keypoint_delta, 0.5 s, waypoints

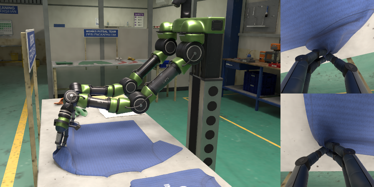R -447 591 1632, -12 99 -8, 45 -2 -89, 0, tips 0 -9 145, 12 4 146, -12 3 147. L -384 561 1212, -18 98 2, -10 1 -99, 0, tips 0 5 145, 12 -9 145, -12 -7 148. Base. Camera 1441, 0 23 97, 100 -1 0

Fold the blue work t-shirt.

R531477510492497498491498497t500526485i500480490m500479488 L553458522496499492491499492t500475485i500514493m500522488 B500500500
